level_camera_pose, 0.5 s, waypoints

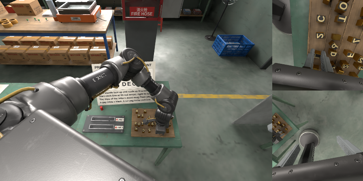R 463 348 119, 0 100 0, 88 0 -47, 110. L 133 719 289, 0 100 0, 14 0 99, 19. Base. Head 28 50. Camera 743, 0 77 64, 100 0 0
R616587280500600500588500453110 L533680322500600500514500599019 B500500500 E500500

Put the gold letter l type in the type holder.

L533676322500600500514500599010
